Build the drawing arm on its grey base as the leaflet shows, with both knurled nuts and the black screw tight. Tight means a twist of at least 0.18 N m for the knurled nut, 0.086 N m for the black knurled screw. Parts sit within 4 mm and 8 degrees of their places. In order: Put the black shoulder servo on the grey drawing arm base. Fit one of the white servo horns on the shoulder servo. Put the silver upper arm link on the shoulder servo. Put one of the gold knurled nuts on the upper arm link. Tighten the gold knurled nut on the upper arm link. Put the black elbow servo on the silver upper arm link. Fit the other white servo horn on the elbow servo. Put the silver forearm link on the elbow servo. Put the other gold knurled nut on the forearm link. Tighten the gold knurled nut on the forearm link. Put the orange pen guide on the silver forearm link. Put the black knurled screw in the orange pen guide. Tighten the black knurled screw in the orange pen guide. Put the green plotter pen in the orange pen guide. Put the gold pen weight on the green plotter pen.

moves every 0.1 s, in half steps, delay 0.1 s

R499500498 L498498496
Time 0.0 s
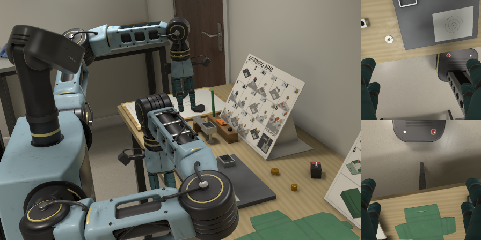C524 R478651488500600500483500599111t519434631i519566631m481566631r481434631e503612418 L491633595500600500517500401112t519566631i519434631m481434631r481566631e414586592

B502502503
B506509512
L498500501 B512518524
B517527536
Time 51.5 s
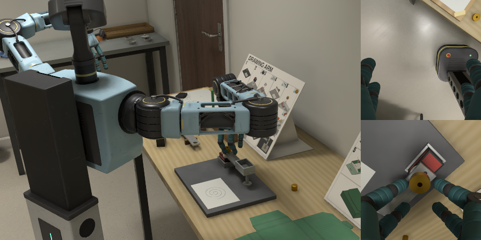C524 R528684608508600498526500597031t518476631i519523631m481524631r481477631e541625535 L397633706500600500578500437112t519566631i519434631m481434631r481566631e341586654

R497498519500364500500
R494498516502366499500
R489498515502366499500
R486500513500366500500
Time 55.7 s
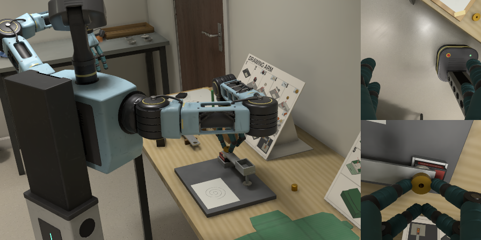C524 R528684610508600502477500597020t518482631i519519631m481507627r481495627e541625534 L397633706500600500578500437112t519566631i519434631m481434631r481566631e341586654

R500500478500634500500e500498504
R495500478500634500500
R491500480500634500500
R486500482500634500500
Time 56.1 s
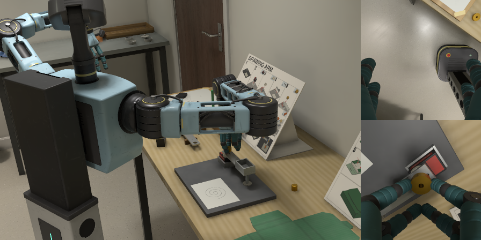C524 R528684607507600496556500583020t518482631i519519631m481507627r481495627e541625534 L397633706500600500578500437112t519566631i519434631m481434631r481566631e341586654

R483500485500634500500
R482500488500634500500e500500504
R480500493500634500500
R481500497500634500500
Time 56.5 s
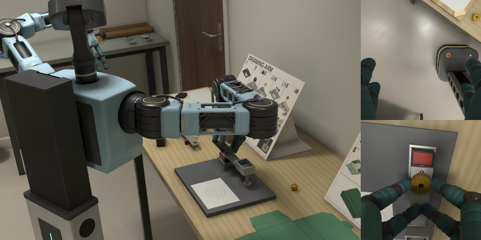C524 R525684605502600492597500524020t518482631i519519631m481507627r481495627e541626534 L397633706500600500578500437112t519566631i519434631m481434631r481566631e341586654

R481500501500634500500
R483500505500634500500
R483500507500626500500e500500504
R490500506501590502500
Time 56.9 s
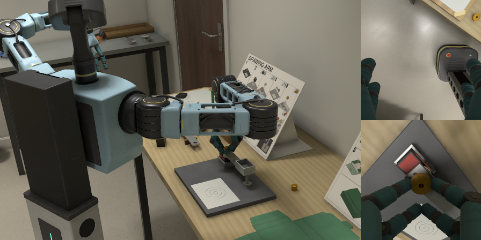C524 R521684606495600494578500437020t518482631i519519631m481507627r481495627e541627535 L397633706500600500578500437112t519566631i519434631m481434631r481566631e341586654

R494500502500550500500t500508498i500487496m500497499r500503499
R498500501500520500500t500503500i500495499m500499500r500501500
Rt500499500i500501500m500501500r500499500
Rt500497500i500503500m500503500r500497500
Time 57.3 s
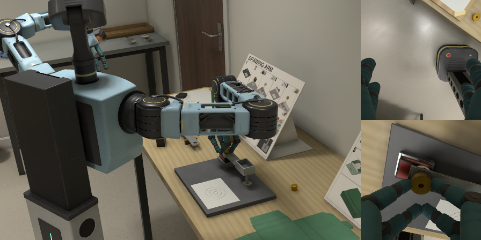C524 R520684606494600495562500421022t518481631i519519631m481508628r481494628e541626535 L397633706500600500578500437112t519566631i519434631m481434631r481566631e341586654

Rt500495499i500505500m500505500r500495500
Rt500495500i500505500m500510502r500488502
Rt500497500i500502500m500511503r500487503
Rt500500501m500510503r500489503
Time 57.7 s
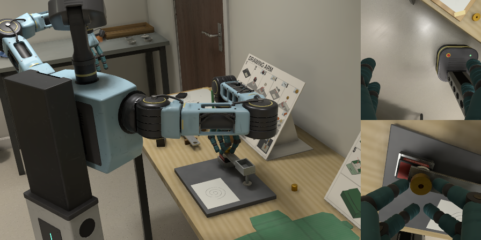C524 R520685606494600495562500421032t518476631i519524631m481514629r481487629e541626535 L397633706500600500578500437112t519566631i519434631m481434631r481566631e341586654

Rt500501500r500493502
Rm500504501r500496501
hold
Rr500498500
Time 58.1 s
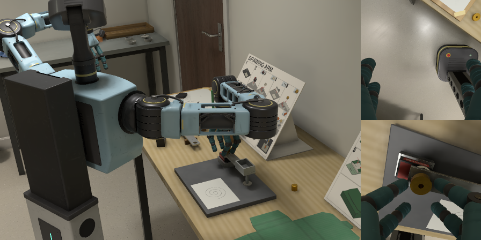C524 R520684606494600495562500421031t518477631i519524631m481523631r481477631e541626535 L397633706500600500578500437112t519566631i519434631m481434631r481566631e341586654

Rm500501500
hold
R500498496500492500500
R505496491500454500500
R511496489500410500500
R515496489500378500500
